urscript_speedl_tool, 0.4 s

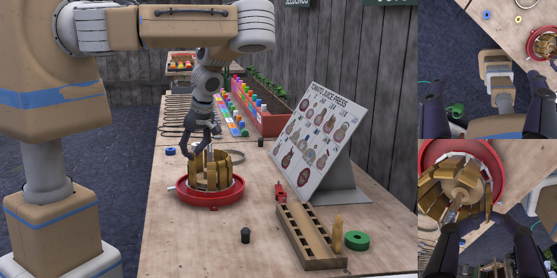R -54 392 1066, -20 95 25, -82 -2 -57, 0, tips 0 -8 145, 0 9 146. L -263 112 1335, 0 100 0, 76 0 -65, 126, tips 0 75 146, 0 -74 147. Base. Camera 533, -1 31 95, 100 2 0

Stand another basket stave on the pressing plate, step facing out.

speedl(in_tool([0.001, -0.005, 0.011, -0.02, 0.02, -0.01]), a=5) # right
rq_move(255) # right
set_thumb([0.000, 0.000, 0.000]) # right
set_index([0.000, 0.000, 0.000]) # right
speedl(in_tool([0.000, 0.000, 0.000, 0.00, 0.00, 0.00]), a=5) # left
rq_move(0) # left
set_thumb([0.000, 0.000, 0.000]) # left
set_index([0.000, 0.000, 0.000]) # left
set_base([0.000, 0.000, 0.000])
